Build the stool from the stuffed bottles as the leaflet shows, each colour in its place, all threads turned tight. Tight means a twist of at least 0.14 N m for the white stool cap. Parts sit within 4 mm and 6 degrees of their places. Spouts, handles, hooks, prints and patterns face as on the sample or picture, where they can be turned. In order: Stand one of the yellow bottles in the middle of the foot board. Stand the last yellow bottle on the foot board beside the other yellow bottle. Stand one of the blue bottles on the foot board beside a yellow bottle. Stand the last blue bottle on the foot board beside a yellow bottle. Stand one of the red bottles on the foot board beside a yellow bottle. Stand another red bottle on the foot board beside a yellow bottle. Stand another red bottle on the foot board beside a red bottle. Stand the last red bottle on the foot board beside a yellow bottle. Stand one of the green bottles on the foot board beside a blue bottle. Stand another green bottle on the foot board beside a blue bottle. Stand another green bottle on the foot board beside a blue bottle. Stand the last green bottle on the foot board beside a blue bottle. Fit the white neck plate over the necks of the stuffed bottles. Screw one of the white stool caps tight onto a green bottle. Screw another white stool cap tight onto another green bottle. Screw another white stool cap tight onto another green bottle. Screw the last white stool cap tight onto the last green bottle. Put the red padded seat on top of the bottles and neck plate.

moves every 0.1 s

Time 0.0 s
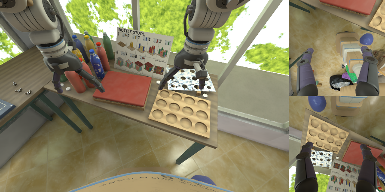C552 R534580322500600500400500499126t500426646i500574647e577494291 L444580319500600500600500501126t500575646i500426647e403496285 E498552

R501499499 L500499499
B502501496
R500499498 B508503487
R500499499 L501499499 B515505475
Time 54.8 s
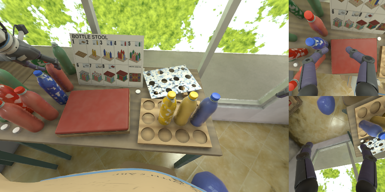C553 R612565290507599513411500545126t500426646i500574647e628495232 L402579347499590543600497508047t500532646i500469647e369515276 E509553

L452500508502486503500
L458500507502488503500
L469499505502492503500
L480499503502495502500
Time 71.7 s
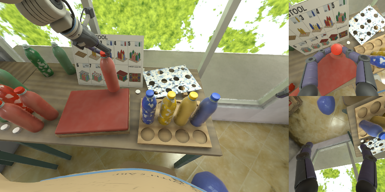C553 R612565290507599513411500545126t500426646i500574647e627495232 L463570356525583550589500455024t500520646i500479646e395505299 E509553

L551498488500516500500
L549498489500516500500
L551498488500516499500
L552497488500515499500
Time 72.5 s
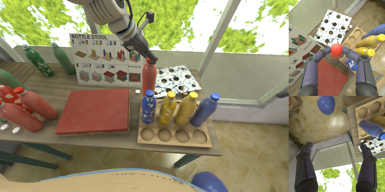C553 R612565290507599513411500545126t500426646i500574647e627495231 L509570346545583532559500419024t500520646i500479646e423503308 E509553

L550498488501516499500
L549499489500515499500
L549500489500515500500
L549502489501515500500
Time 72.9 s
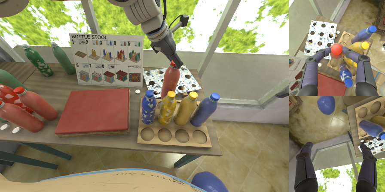C553 R612565290507599513411500545126t500426646i500574647e627495231 L532570340551583521538500408024t500520646i500479646e441505308 E509553

L545507490501514499500
L538512491500513499500
L525518493500508499500
L511522496
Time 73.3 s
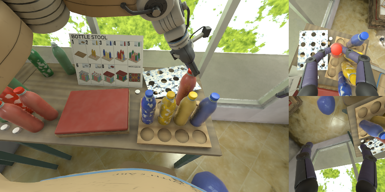C553 R611565290507599513411500545126t500426646i500574647e626495232 L546578337554583513524500403024t500520646i500479646e456510306 E509553

L502518498
L499511499
L498505499
L498500498500501500500
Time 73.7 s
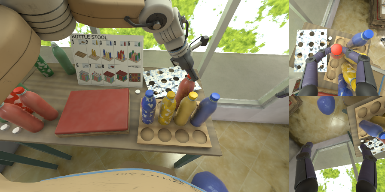C553 R611565290507599513411500545126t500426646i500574647e627495231 L547583337554583513524500403024t500520646i500479646e457514307 E509553

hold
hold
hold
L498498499
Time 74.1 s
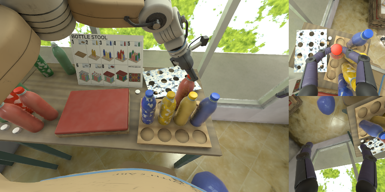C553 R611565290507599513411500545126t500426646i500574647e627495231 L547583337554583512523500403024t500520646i500479646e457514307 E509553

L497498499
L496498499
hold
hold
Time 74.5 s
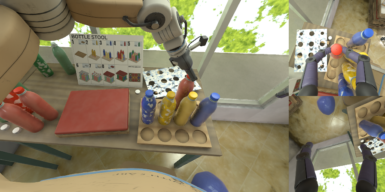C553 R611565290507599513411500545126t500426646i500574647e627495231 L546583337554583512523500403024t500520646i500479646e456514307 E509553

hold
L498500498
L497503497
L497505497
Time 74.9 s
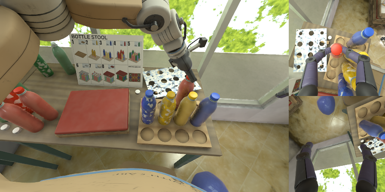C553 R611565290507599513411500545126t500426646i500574647e627495231 L546584337554583512523500403024t500520646i500479646e456514308 E509553

L497505498
L498505498
L498506498
L498506499
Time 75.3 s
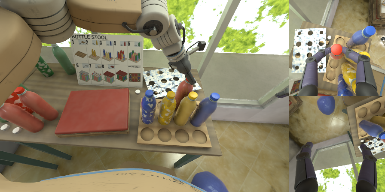C553 R611565290507599513411500545126t500426646i500574647e627495232 L546586336555583513523500403024t500520646i500479646e456516309 E509553

L497507499
L497507499
hold
hold
hold
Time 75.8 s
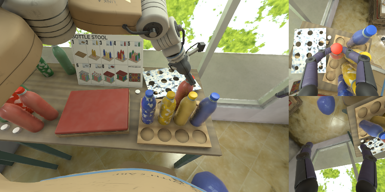C553 R611565290507599513411500545126t500426646i500574647e627495232 L546587336555583513523500403024t500520646i500480645e456517309 E509553

L497498499
L497493499
L498489499
L498486499
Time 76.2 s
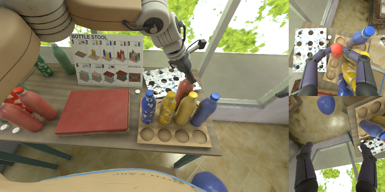C553 R611565290507599513411500545126t500426646i500574647e627495231 L546584336554583513523500403024t500520646i500480646e456515308 E509553

L498490498
hold
hold
hold
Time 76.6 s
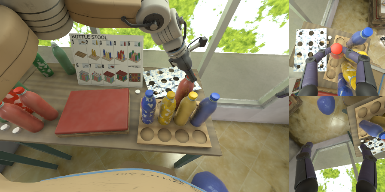C553 R611565290507599513411500545126t500426646i500574647e627495231 L546583336554583512523500403024t500520646i500480646e456514308 E509553

L500500499
L501502499
L501504499
L500505499
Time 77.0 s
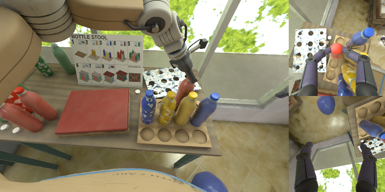C553 R611565290507599513411500545126t500426646i500574647e627495231 L547585336554583512523500403024t500520646i500480646e457515308 E509553

L499505499
L498505499
L498505499
L498504499
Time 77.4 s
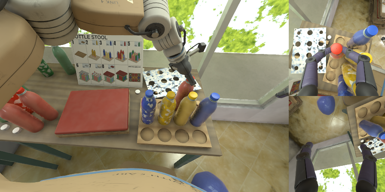C553 R611565290507599513411500545126t500426646i500574647e627495231 L547588337554583512523500403024t500520646i500480646e457517308 E509553

hold
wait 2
L499498499t500493497i500510497
Lt500499500i500501500
Lt500502500i500498500
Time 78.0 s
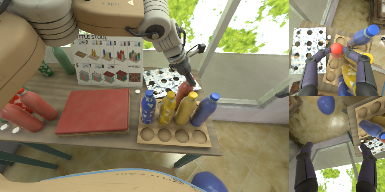C553 R611565290507599513411500545126t500426646i500574647e627495231 L547589337554583512523500403026t500521646i500478646e457517308 E509553

Lt500504500i500496500
Lt500507500i500494500
hold
Li500497500
